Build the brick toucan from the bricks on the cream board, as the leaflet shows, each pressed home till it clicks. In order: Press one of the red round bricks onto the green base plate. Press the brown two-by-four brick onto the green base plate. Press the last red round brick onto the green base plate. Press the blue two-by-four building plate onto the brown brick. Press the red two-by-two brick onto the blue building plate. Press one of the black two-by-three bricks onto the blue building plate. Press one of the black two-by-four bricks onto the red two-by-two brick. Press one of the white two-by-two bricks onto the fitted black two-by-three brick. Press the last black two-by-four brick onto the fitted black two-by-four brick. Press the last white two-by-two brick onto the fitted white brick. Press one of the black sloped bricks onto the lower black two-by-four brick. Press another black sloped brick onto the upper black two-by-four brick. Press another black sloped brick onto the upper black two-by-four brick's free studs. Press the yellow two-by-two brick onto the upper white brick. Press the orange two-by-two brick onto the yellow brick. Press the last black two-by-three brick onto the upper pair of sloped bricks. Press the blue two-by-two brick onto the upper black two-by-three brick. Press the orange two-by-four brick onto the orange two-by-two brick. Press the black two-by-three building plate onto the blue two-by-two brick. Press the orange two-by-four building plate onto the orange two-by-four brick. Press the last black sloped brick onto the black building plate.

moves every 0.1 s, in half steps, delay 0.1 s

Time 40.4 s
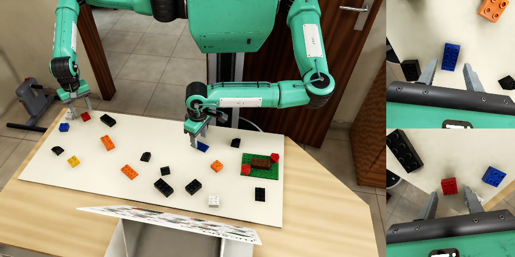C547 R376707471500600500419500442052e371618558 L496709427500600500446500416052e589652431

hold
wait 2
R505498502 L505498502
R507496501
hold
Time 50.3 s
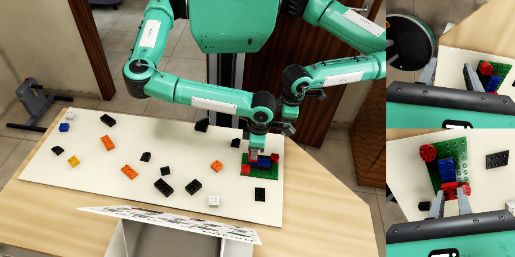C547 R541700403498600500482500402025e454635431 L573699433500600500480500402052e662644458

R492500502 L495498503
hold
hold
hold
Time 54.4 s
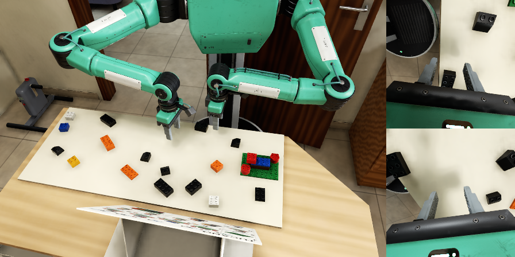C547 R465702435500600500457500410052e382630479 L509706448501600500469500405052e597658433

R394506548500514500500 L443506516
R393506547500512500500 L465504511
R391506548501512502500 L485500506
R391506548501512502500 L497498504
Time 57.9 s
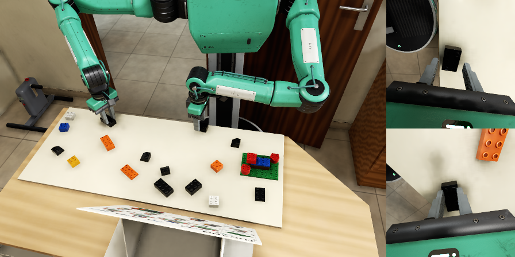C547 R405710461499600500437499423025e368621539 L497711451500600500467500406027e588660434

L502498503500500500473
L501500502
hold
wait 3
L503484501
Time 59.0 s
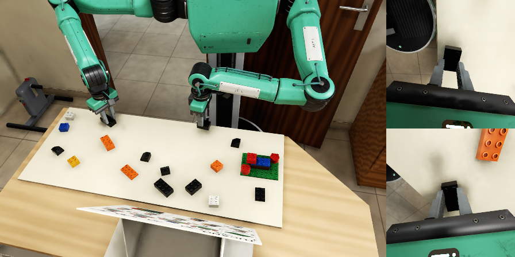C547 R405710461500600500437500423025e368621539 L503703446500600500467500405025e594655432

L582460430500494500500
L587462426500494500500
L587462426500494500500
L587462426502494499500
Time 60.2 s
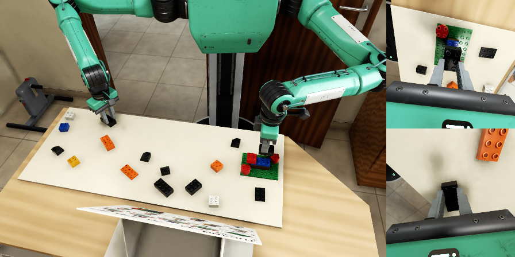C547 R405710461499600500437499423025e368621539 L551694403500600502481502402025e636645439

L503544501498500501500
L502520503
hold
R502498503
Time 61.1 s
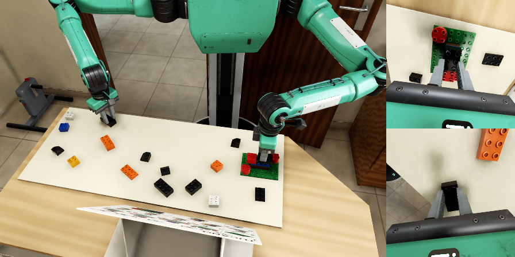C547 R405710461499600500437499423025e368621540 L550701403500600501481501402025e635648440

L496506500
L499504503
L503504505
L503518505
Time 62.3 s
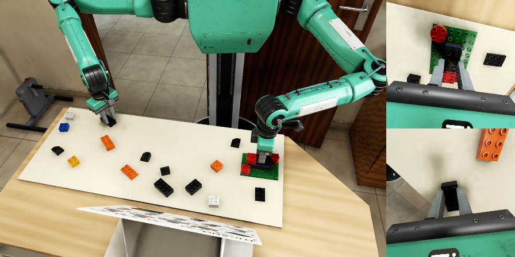C547 R405710461500600500437500423025e368621539 L549703403500600501481501402025e634649440

hold
R503496501 L501500502500502500527
R508484498
R518472495 L504498503
R543470487500498500500 L505488504
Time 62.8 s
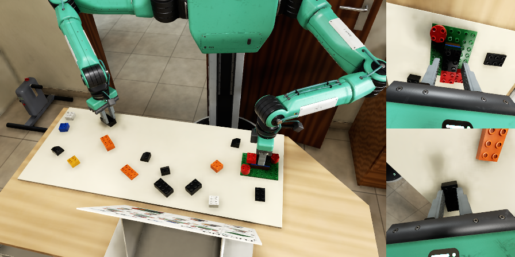C547 R406708461500600500437500423025e368621539 L549704403500600501480501402052e634649440

R570472474500494500500 L510478510
R589476463500492500500 L527476524500498500500
R603480458500492500500 L546482541500496500500
R610484459500490500500 L563488559500492500500
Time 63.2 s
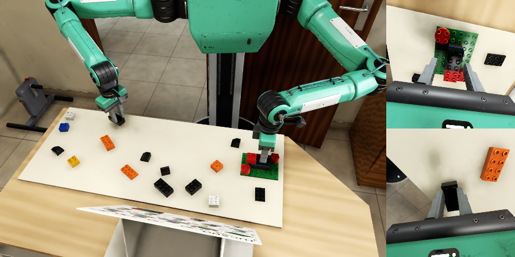C547 R422703454500600500440500420025e368625522 L553700407500600501481501402052e641648443

R610486459500488500500e520512376 L574492571500490500500e577490546
R608488460499488498500e529506373 L578496573500490500500
R607486458499490498500e538508375 L574498571500488500500
R607490458500490500500 L566502564501490502500
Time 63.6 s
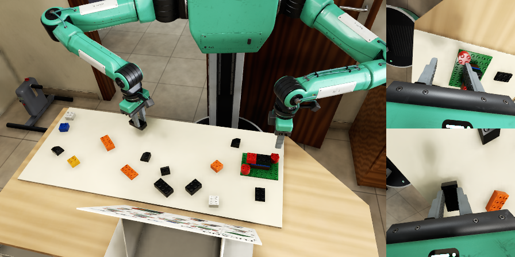C547 R445700444500600500447500415025e374628495 L569698421500600500488500401052e658646455

R606488456500488500500 L556502554501494502500
R607488458500486500500 L539502537500496500500
R607490458499486498500e572504391 L524500523
R607490458499488498500 L511500512
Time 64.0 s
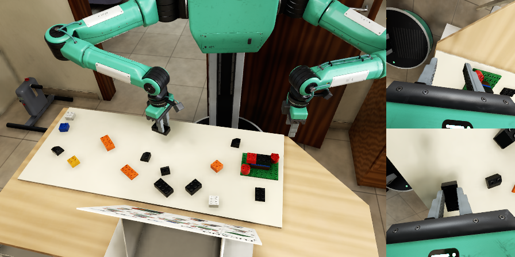C547 R469698435499600500456500410025e388630469 L579699431500600500493500400052e667645464

R605488459500488500500
R604488457500488500500 L499498503
R604488457499488498500
R605488459499488498500
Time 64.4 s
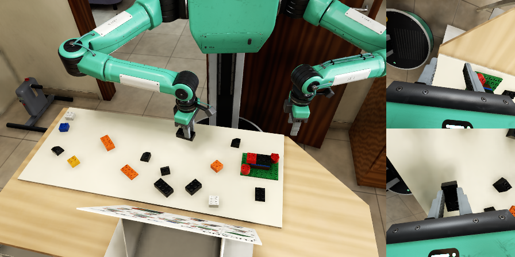C547 R493696424499600501464500407025e408631450 L580699432500600500493500400052e667645464

R605488459499488498500
R605490459497488499500
R605490459497488499500e605496450
R604490457500490500500e604490457
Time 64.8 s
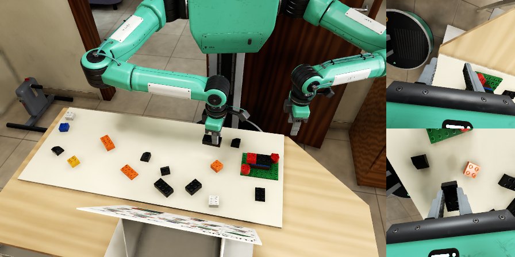C547 R516694415499600500473500404025e430631437 L580699432500600500493500400052e667645464

R603492458500492500500e607498465
R594496463499492498500
R579500469497494499500
R550508479
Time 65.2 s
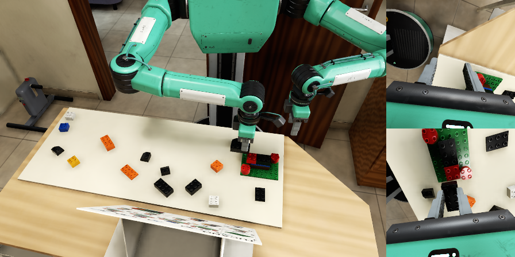C547 R538693406499600501480501402025e452631431 L581699432500600500493500400052e667645464

R525514488
R509510495
hold
hold
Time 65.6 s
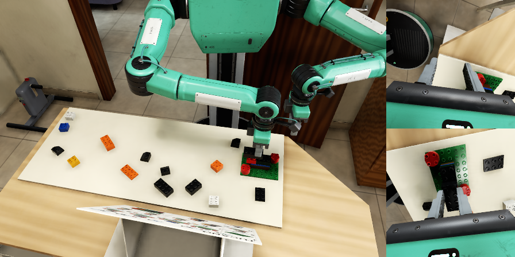C547 R544695403499600500480500402025e457632431 L580699432500600500493500400052e667645464

hold
hold
hold
R495498503
R493498504 L497498502
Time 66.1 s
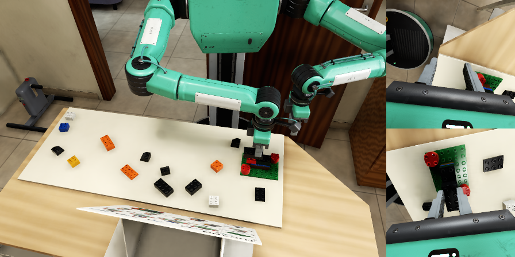C547 R544695403499600500480500402025e456632431 L580699432500600500493500400052e667645464

hold
R497498502 L497498502
hold
hold
R499502503
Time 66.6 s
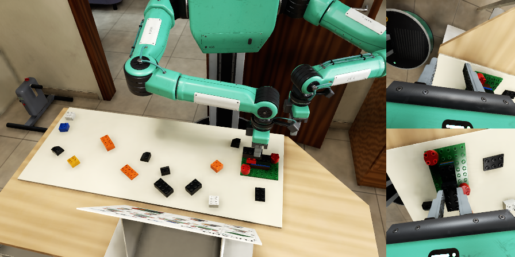C547 R544695403499600500480500402025e456632431 L580699432500600500493500400052e667645464

R499506503
R498506501
R497504499
R497502502
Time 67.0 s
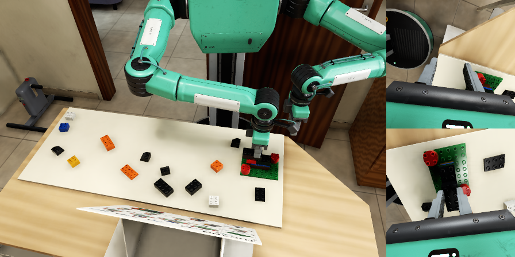C547 R544697403499600500480500402025e456633431 L580699432500600500493500400052e667645464

R496504505
R497518504
R497530502
R497528502
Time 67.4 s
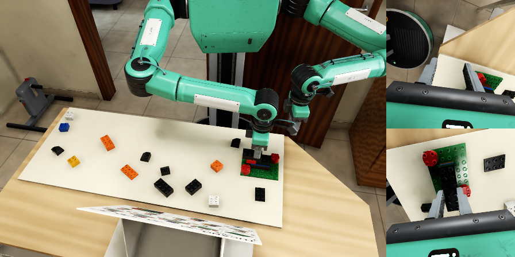C547 R544698403499600499480499402025e456633431 L580699433500600500493500400052e667645464

R497524502
R497512502
R497502502
R497498502
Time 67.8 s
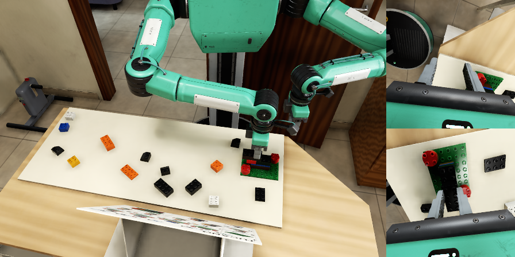C547 R544698403499600500480499402025e456633431 L580699432500600500493500400052e667645464

hold
hold
hold
R497498504500500500527
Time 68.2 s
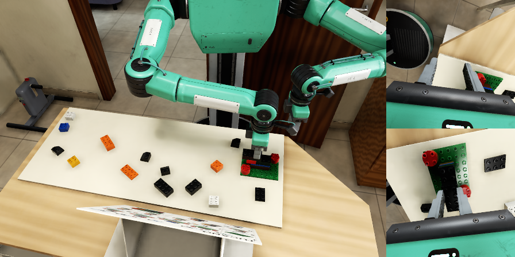C547 R543698403499600500480500402025e456633431 L580699432500600500493500400052e667645464

hold
hold
hold
R498496501
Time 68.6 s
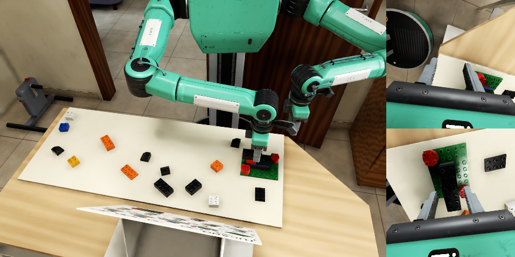C547 R543698403499600500480500402052e456633431 L580699432500600500493500400052e667645464

R495482503
R485468506
R457466517
R427470530
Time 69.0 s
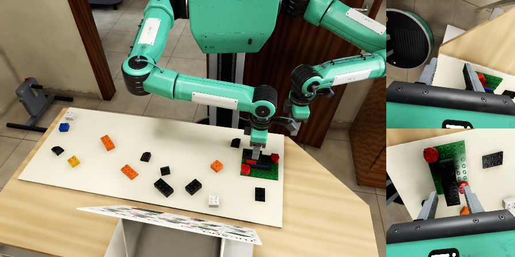C547 R539693404499600500480499402052e451631431 L580699432500600500493500400052e667645464

R403480539500498500500 L497498502
R391492543
R387502543
R387506543
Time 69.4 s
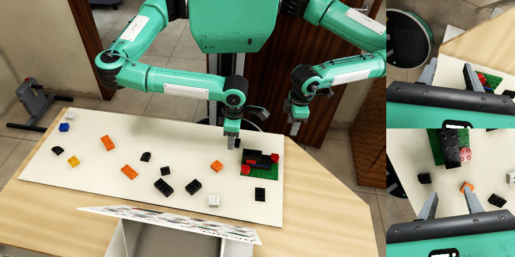C547 R517691413500600499481499402052e428629438 L580699432500600500493500400052e667645464

R387510543501498502500
R388512545
R388512545e403494568
R388510542500498500500
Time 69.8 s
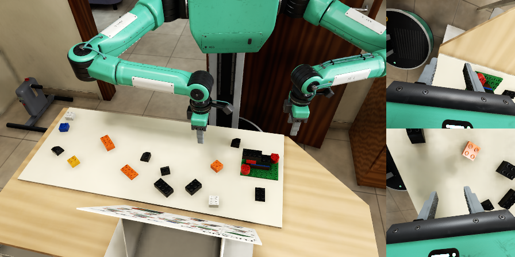C547 R492693422499600499482499402052e405629452 L580699432500600500493500400052e667645464

R388508542
R389510544
R389510544501498502500
R388510542
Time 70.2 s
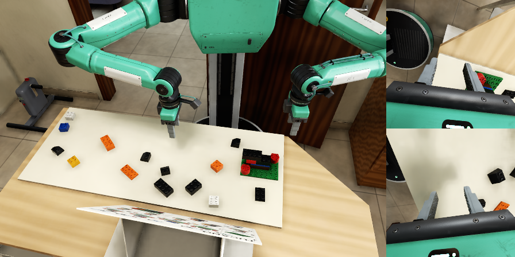C547 R470695431500600499483499401052e390629467 L580699432500600500493500400052e667645464

R388510542
R389510544500498500500e447486613
R391510543
R390510541501498502500
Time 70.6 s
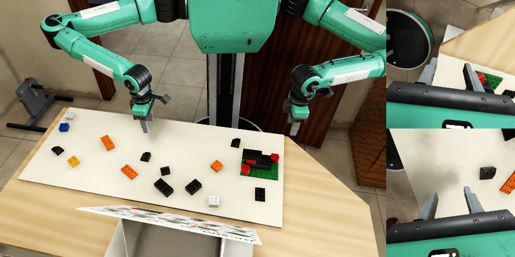C547 R443698441500600499485499401052e372626499 L580699432500600500493500400052e667645464

R389510544501498502500
R389508544
R389508544500498500500
R390508541
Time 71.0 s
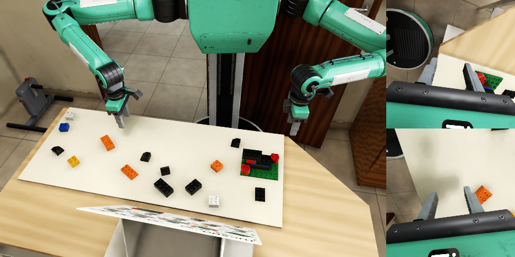C547 R418700450500600500486500401052e368624526 L580699432500600500493500400052e667645464

R390510541
R391510543501498502500
R391508543
R391508543e510492566
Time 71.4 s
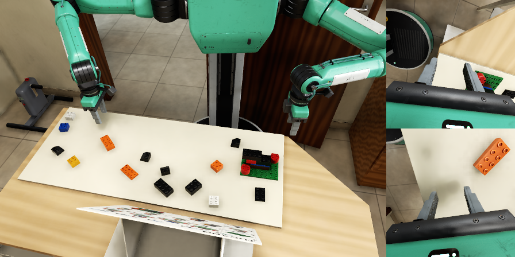C547 R393703460500600500487500401052e369620545 L580699432500600500493500400052e667645464

R391508543498498501500e511498560
R393508542e511498549
R401508540
R414508535
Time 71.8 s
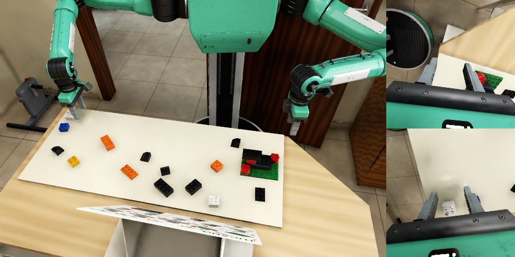C547 R370705469501600500488500401052e371619556 L580699432500600500493500400052e667645464

R437504526
R460500518
R480498509
hold
